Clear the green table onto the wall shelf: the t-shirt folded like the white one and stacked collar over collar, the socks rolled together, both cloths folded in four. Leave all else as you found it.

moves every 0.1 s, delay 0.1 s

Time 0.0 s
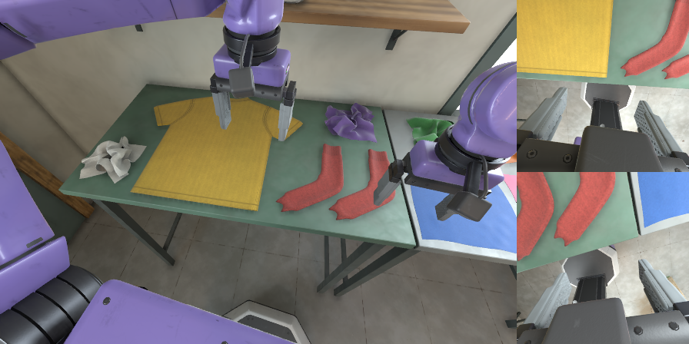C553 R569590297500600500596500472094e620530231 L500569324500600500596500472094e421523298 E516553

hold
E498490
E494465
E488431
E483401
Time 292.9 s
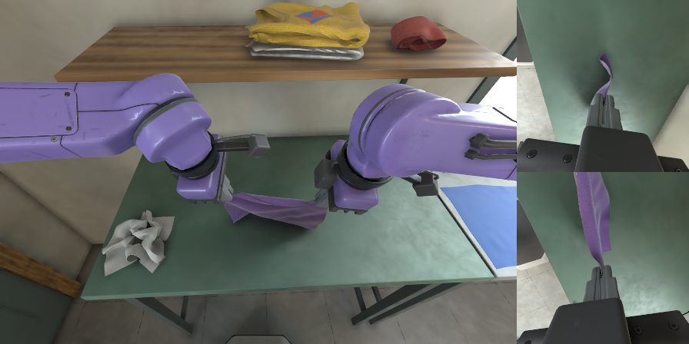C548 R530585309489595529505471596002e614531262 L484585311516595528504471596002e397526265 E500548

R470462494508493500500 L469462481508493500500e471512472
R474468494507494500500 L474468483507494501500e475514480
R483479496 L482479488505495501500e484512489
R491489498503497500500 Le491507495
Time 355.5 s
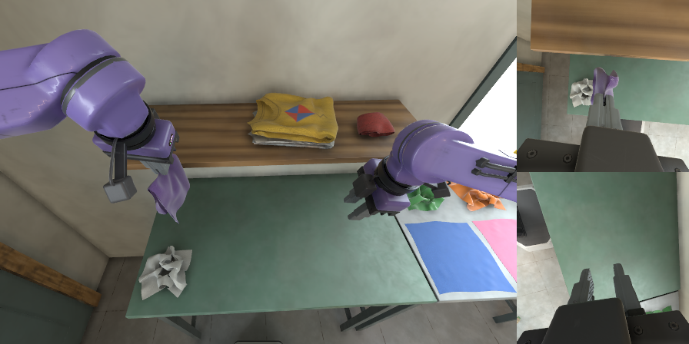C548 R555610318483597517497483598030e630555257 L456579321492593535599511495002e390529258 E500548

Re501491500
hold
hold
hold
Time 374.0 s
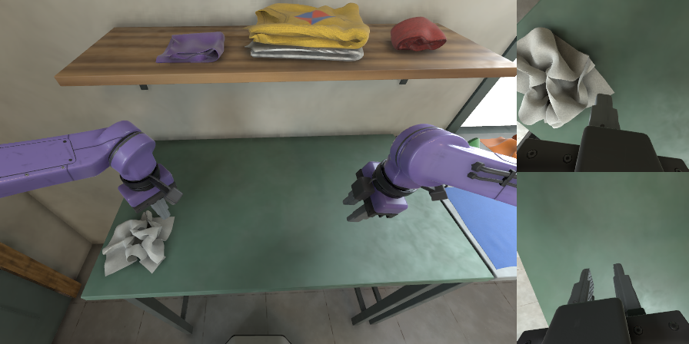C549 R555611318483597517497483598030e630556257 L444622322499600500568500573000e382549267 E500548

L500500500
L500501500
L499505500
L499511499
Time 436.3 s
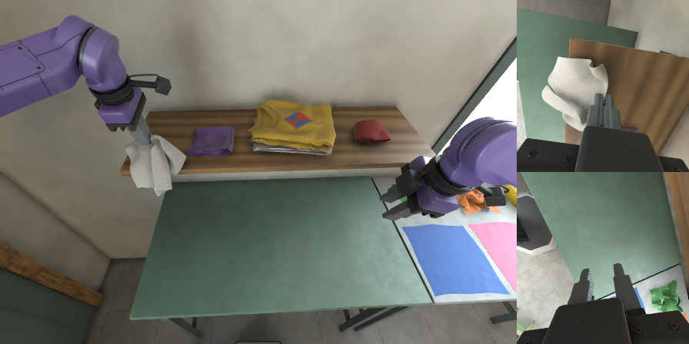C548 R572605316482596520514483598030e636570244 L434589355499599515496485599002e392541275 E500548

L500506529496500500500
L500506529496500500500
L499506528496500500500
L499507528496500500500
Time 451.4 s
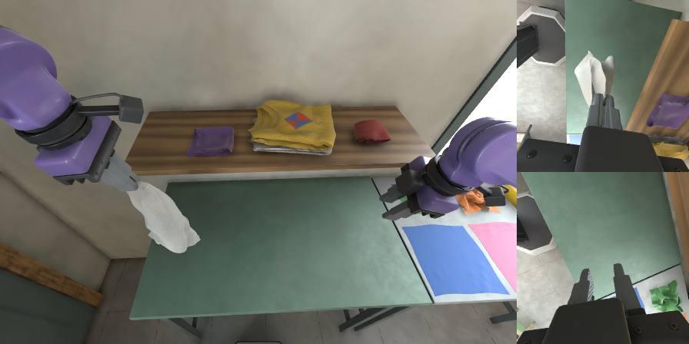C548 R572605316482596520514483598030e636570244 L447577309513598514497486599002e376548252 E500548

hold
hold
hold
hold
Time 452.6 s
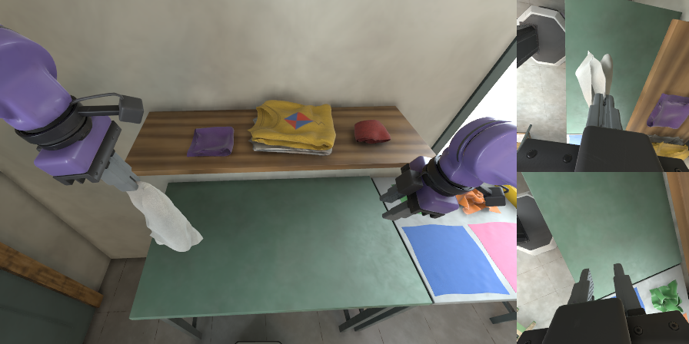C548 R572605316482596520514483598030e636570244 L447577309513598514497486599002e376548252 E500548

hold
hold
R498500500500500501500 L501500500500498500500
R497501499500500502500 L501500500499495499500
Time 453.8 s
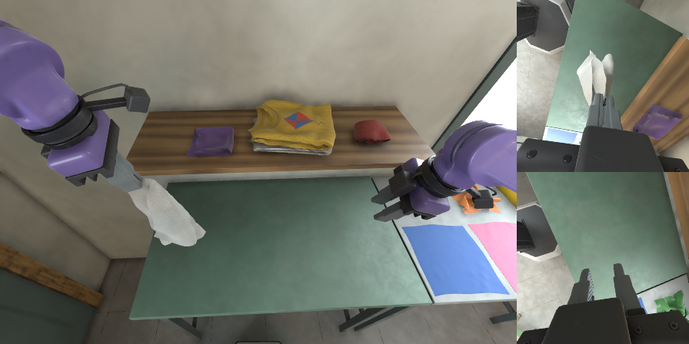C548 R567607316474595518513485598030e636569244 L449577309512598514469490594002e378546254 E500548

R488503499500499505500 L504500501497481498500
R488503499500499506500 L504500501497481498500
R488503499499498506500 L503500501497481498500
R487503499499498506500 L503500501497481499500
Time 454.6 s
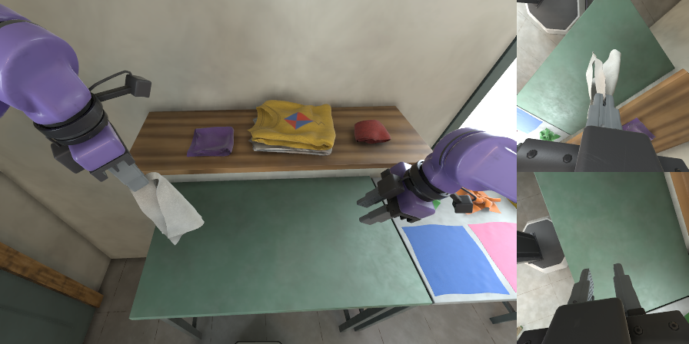C548 R559609315463592515511488599033e635568246 L451577310510599512433498574002e380544256 E500548

R488502499500499505500 L504500500498481498500
R488503499500498505500 L503500500497481498500
R488503499500498505500 L503500501497481498500
R488503500499498506500 L503500501497481498500
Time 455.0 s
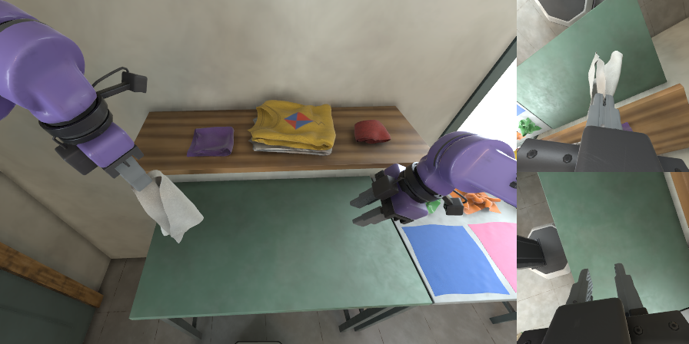C548 R555609315458590514510489599033e635568246 L452577310510599511419501559002e380543257 E500548

R487503500499498506500 L504499501497481498500
R488503500499498506500 L504499501497481498500
R488503499499499505500 L504499501497480498500
R488503499499499505500 L503500501497480499500
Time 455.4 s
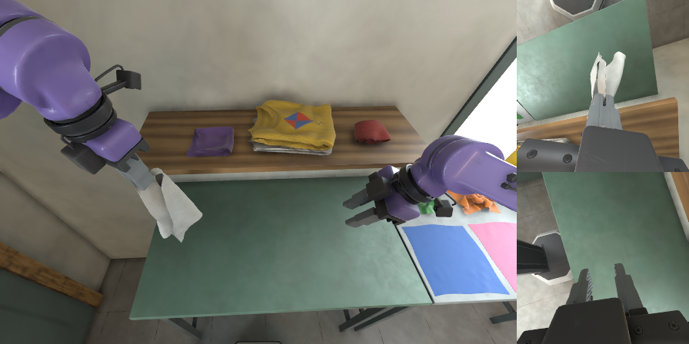C548 R551610315453587512508491599033e635567248 L453577310509599510409505541002e381542258 E500548

R488503499499499505500 L503500500497481499500
R487503499500498505500 L503500500497481498500
R488503499500498505500 L503500500497481498500
R488503499499498505500 L504500501497481498500
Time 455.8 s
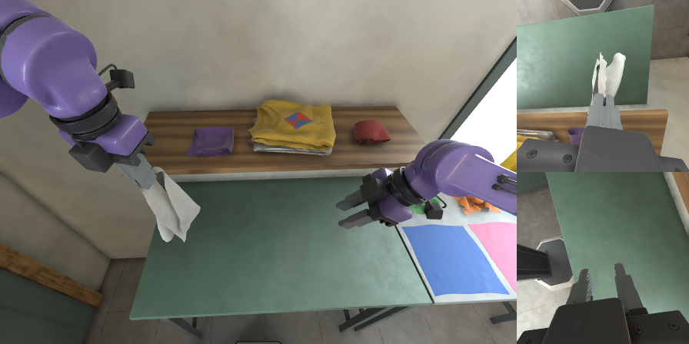C548 R548611314448585511507492599033e635566249 L454577310509599508402507521002e382541259 E500548

R488503499499498505500 L504499501497481498500
R488503499499499506500 L504499501498481498500
R488503499500499506500 L503499501498481498500
R488503499499499506500 L503500500497480499500
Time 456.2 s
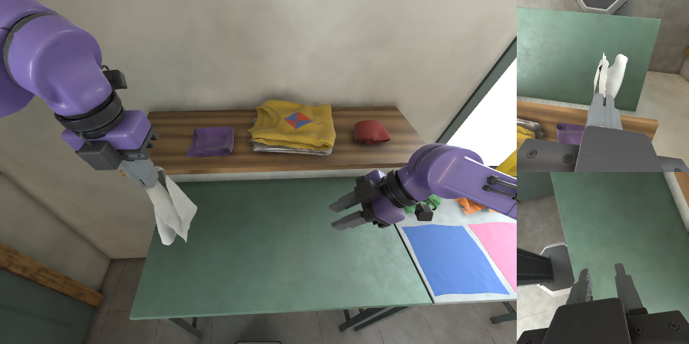C549 R544612314443582509506493600033e634566250 L455576311510599507400510500002e383541260 E500548

R487502499499498505500 L503500500497480499500
R488502499499498505503 L503500500497481499500
R489502500500498505500 L503500501497482498500
R490502500500499504500 L503499501498484498500
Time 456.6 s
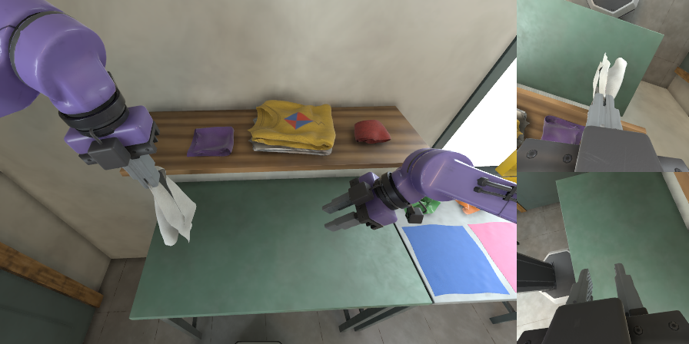C548 R540613314439579507504495600036e634565252 L456576311509599506403510479002e384540261 E500548

R491502499500499504500 L503499500498487498500
R493501499 L502499500499490499500
L501500500499493499500
hold
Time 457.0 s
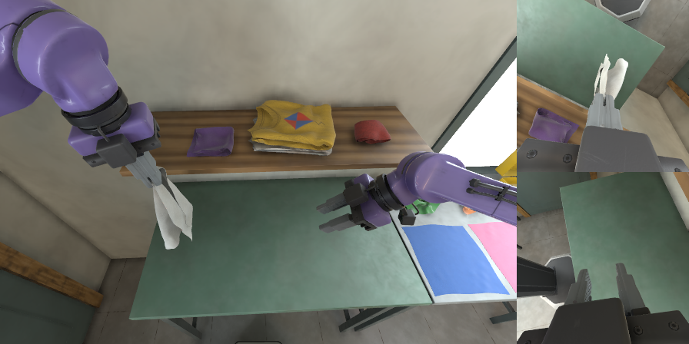C548 R537614314436576506504495600036e633565253 L457576311510599506407512466002e384540261 E500548

hold
hold
hold
hold
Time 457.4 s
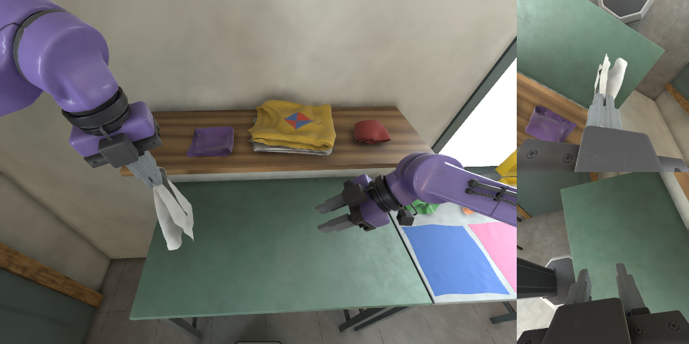C548 R537614314435576506504495600036e633565253 L457576311511599506408512463002e384540261 E500548

hold
hold
hold
hold
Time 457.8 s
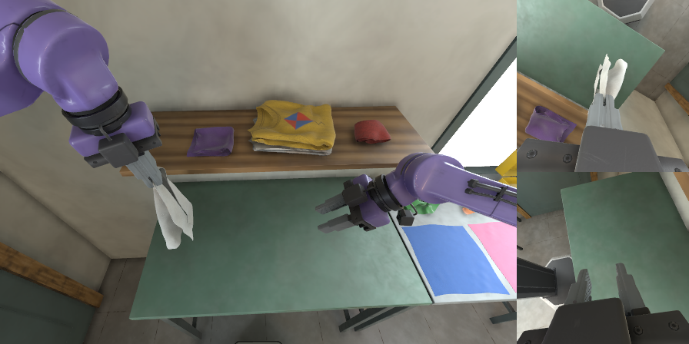C548 R537614314435576506504495600036e633565253 L457576311511599506408512463002e384540261 E500548

hold
hold
hold
hold
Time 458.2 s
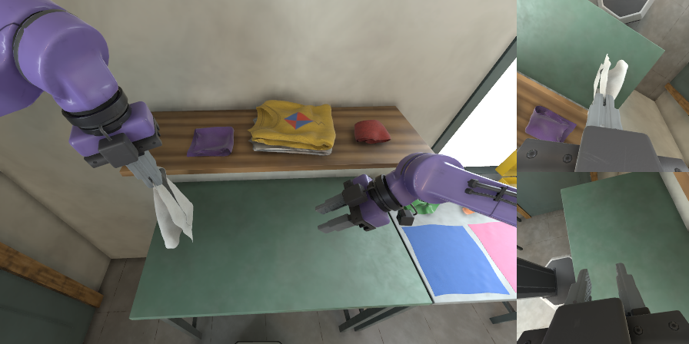C548 R537614314435576506504495600036e633565253 L457576311511599506408512463002e384540261 E500548

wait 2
R497501500500500501500 L501500500500498500500
R494501500499500502500 L501500499500496500500
R490501500499499504500 L501500499500493500500
R486501500499499505500 L501500499499490500500
R483502500500499506500 L501500499499488500500
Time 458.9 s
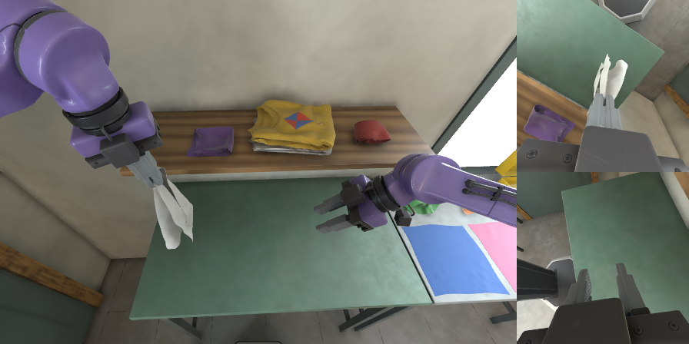C548 R535614314434575505503496600036e633564255 L457576311510599506410512459002e384540261 E500548

R481502500500499506503 L502500499499487500500
R480502500500499507500 L502500499499486500500
R480501501500499507500 L502500499500485500500
R480502500499500507500 L502500499500485500500
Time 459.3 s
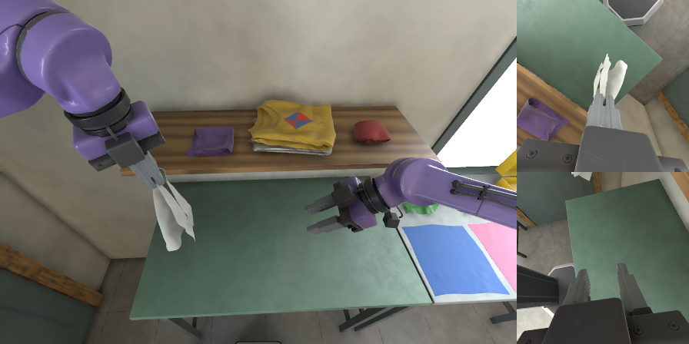C548 R530615314429571504502496600039e632563257 L458576311510599506415511448002e384539261 E500548

R480502500499500507500 L502500499500485500500
R480502500499499507500 L502500499499485500500
R480502500500499508500 L502500499499486500500
R480502500500499508503 L502500499499485500500
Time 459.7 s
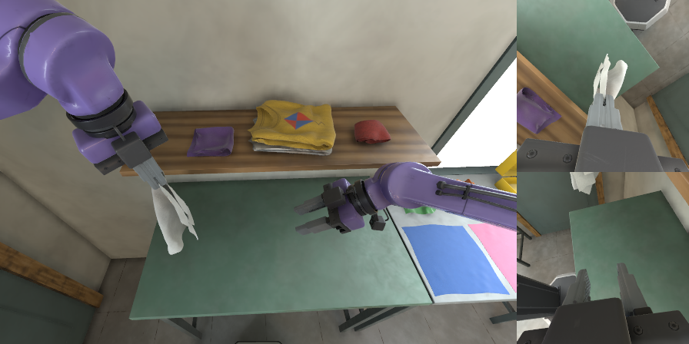C548 R523615314424565503502497600039e630562263 L458576311508599508426511434002e385539262 E500548

R480502500500499508500 L502499499499485500500e501501503
R480502501500499507500 L503499499500485500500
R480502501499499507500 L502500499500485500500
R480502501499499507500 L502500499500486500500
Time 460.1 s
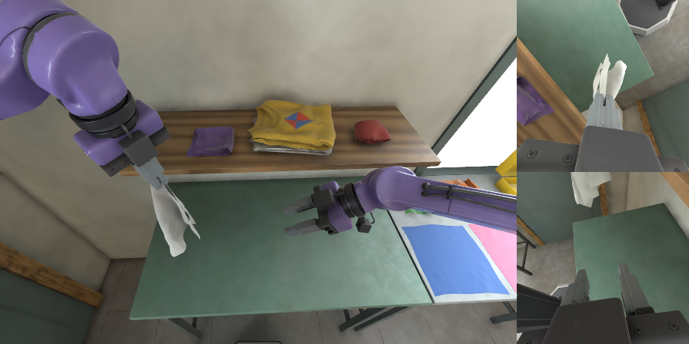C548 R517616314419559502501498600042e628562266 L459576310507599508436511424002e385539262 E500548

R480502500499500507500 L502500499499486500500
R480502500500500507503 L502500498499486500500
R480501500500499507500 L502500498499485500500
R480502500500499507500 L502500499500485499500
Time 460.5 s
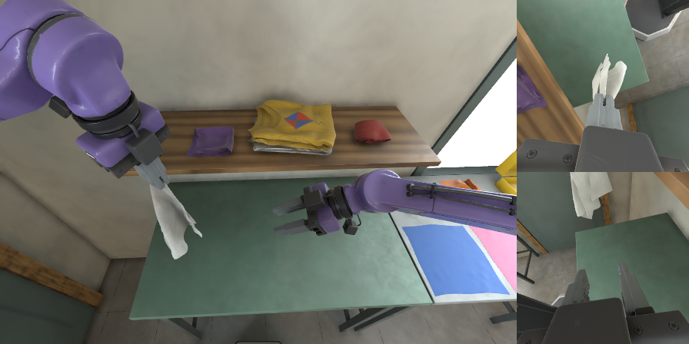C549 R511617314415553501500499600043e626564270 L460576310506599508448510415002e386538263 E500548

R480501500500499508500 L502500499500485499500
R480502500500499508500 L502500499500485500500
R480502500499499507500 L502500499499485500500
R480502500499499507500 L503500499499485500500
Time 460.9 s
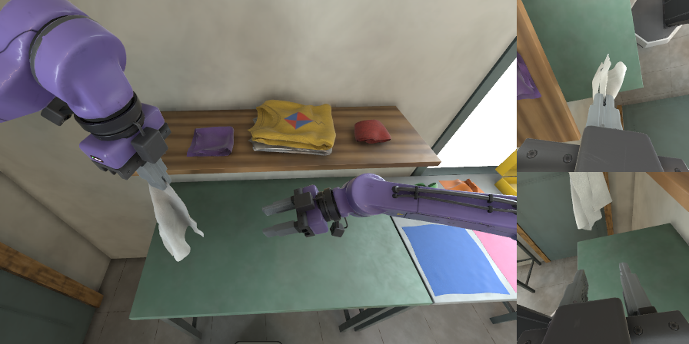C548 R504617314411545500499499600045e623568276 L460576310505599509465510407002e387537263 E500548

R481502500499500507503 L503500499499486500500
R480502500500500507500 L502500499499486500500
R480502500500500507500 L502500499499485500500
R480501500500499507500 L502500499500485500500
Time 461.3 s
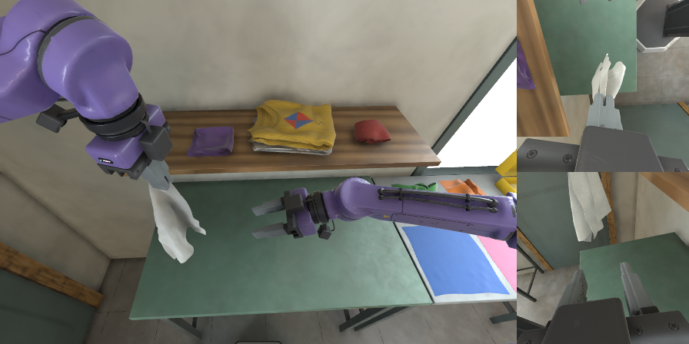C549 R498618314408539499498500600048e620573280 L461576309503600509479509403002e388536264 E500548

R480502500499499508500 L502500499500485500500
R481502500499499507500 L502500499500486500500
R483502500499499507503 L502500499499487499500
R486501500500500505500 L502499499499489499500
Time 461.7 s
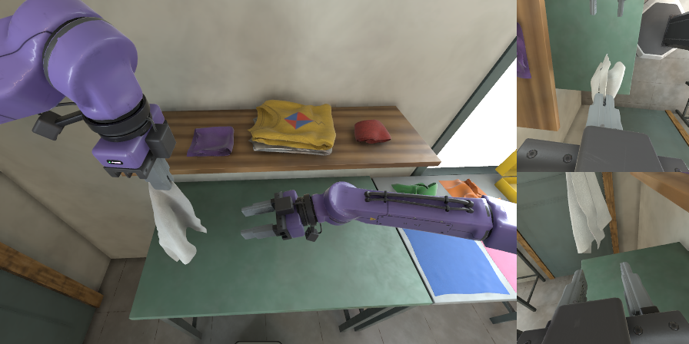C548 R492619314405532497497500600049e617579283 L462576309502600509495509401002e388536264 E500548

R488501500500500504500 L501500499499491500500
R492500500500500503500
L500500499500497500500
hold
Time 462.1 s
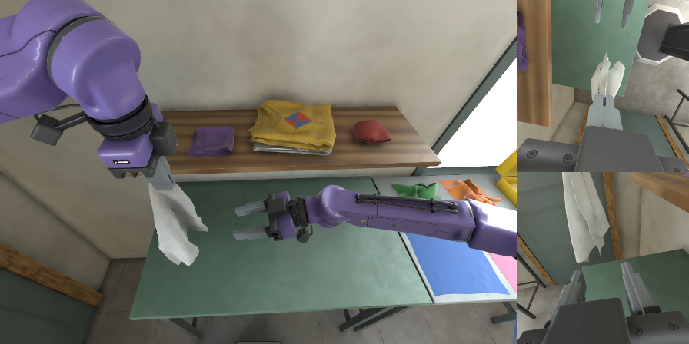C548 R488619314404528497497500600051e616582284 L462576309501600508504508400002e389535265 E500548

R500500500
hold
hold
hold
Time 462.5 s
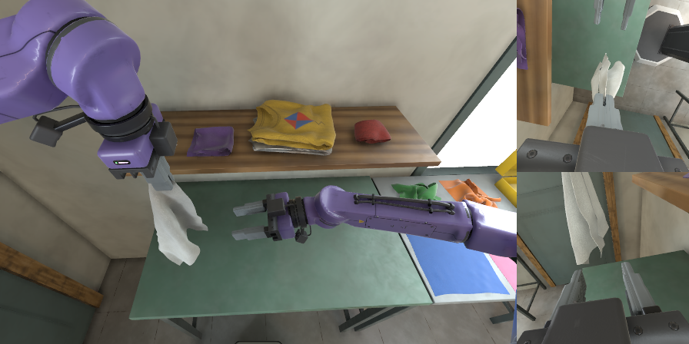C548 R488619314404527497497500600051e616583285 L462576309502600508505508400002e389536264 E500548

hold
hold
hold
hold
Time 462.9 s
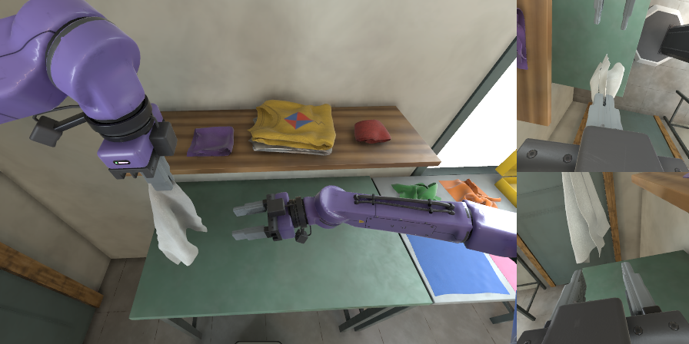C548 R488619314404527497497500600051e616583284 L462576309502600508505508400002e389536264 E500548

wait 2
R495501499500500502497
R490502498500500504500
R484504497500500506497
R480504497500500508493
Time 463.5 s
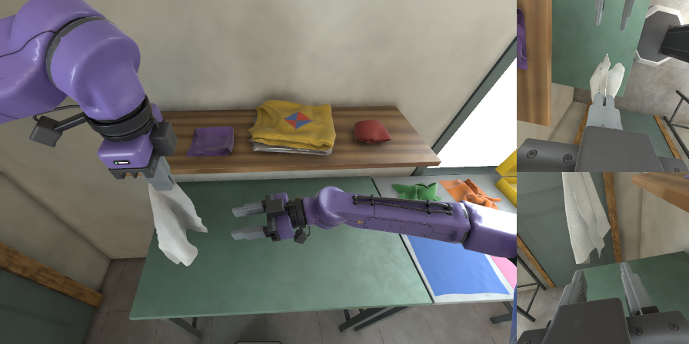C548 R486619314403525497497500600044e615586285 L462576309502600508505508400002e389536264 E500548

R478505497500500509500
R478504498500501509497
R477503497500501508500
R477503498500501506497
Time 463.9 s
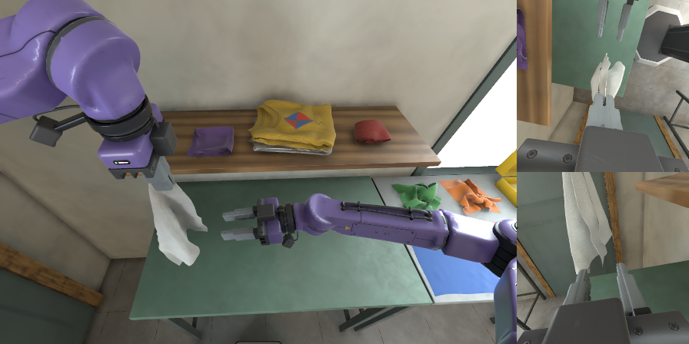C549 R480621313401516497496500600038e610595286 L462576309502600508505508400002e389536264 E500548

R477502499500500504500
R477502499500500503497
R477502500
R477502499
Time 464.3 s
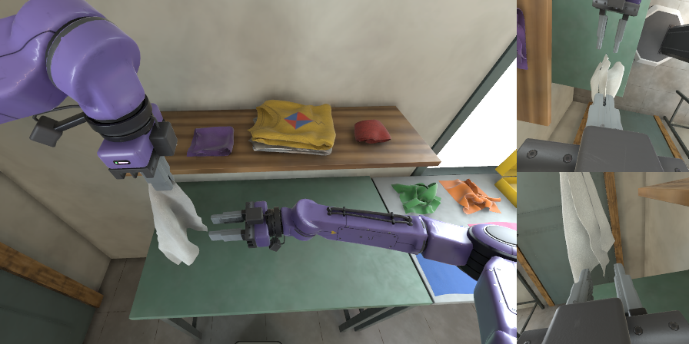C548 R473621313401512497497500600032e605600289 L462576309502600508505508400002e389536264 E500548

R478501499
R481501499
R487500499
R493500500500500501497
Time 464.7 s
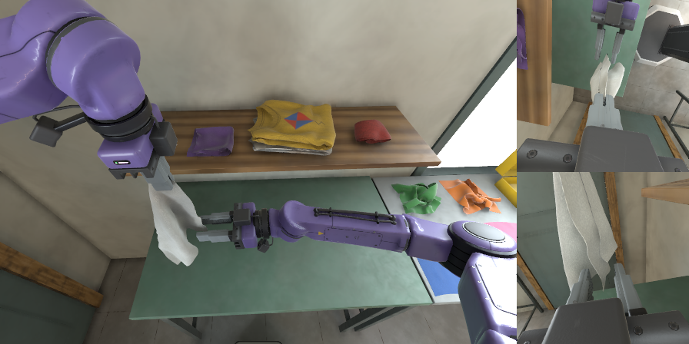C548 R466622312401511497497500600032e600602292 L462576309502600508505508400002e389536264 E500548

hold
hold
R500500500500500500500
hold
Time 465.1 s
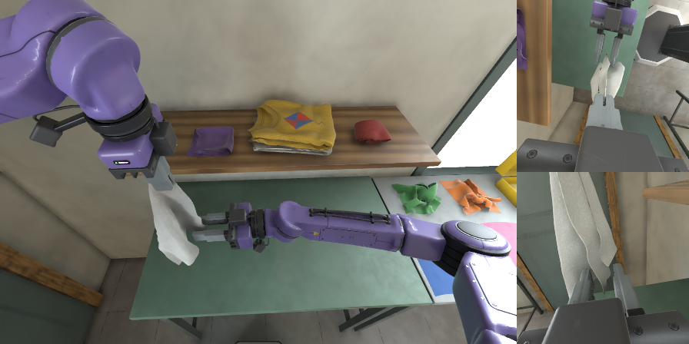C548 R465622312401510497497500600029e599602292 L462576309502600508505508400002e389536264 E500548

hold
hold
R501502499500500500495
R502503499500500500471
hold
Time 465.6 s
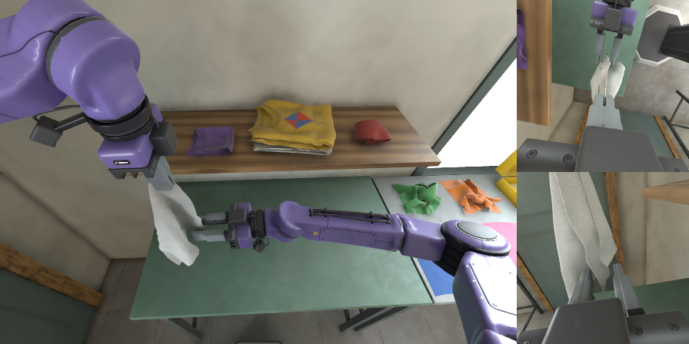C548 R465622312401510497497500600009e599602292 L462576309502600508505508400002e389536264 E500548

hold
hold
hold
hold
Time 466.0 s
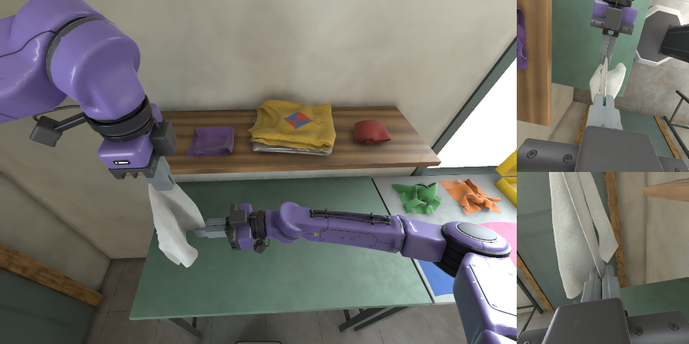C548 R465623312401510497497500600006e599603291 L462576309502600508505508400002e389536264 E500548

hold
hold
hold
hold
